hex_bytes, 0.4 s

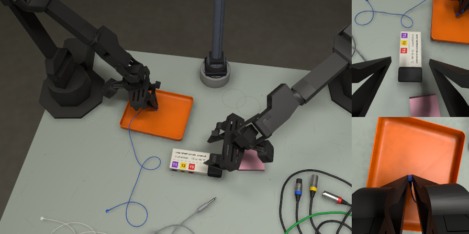R -90 1005 658, 36 93 -11, -3 -11 -99, 6. L 71 942 465, -55 83 9, 19 3 98, 66. Camera 1836, -2 85 52, 100 2 0

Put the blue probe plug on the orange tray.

8208088207F282E7F9F958127F867A8107F87F0004
